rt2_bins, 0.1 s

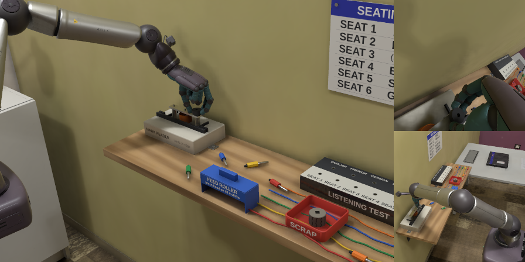R 668 -18 97, 0 0 -100, 60 -80 1, 19, tips 12 29 124, 24 62 125, 6 66 126, -10 43 56, -22 42 51. Base. Camera -115 -1101 701, 52 72 -45, 79 -61 -8

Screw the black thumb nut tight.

0 128 128 128 128 128 128 182 128 126 128 128 131 128 128 131 128 128 128 128 128 128 128 128 128 128
